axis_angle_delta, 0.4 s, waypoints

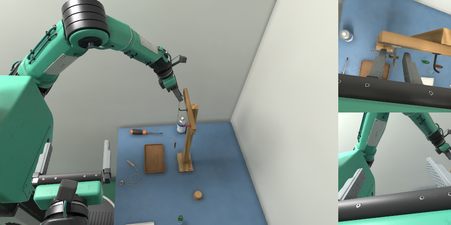R 367 -111 1553, -15 99 -7, 99 14 -9, 110. L 620 340 1267, 49 -17 -86, 10 -96 25, 30. Camera 550 -372 1983, 3 65 -76, 100 0 4

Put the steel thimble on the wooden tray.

right position: 0.0 0.0 0.0
left position: 0.1 -0.1 -0.1; gripper: 2.4
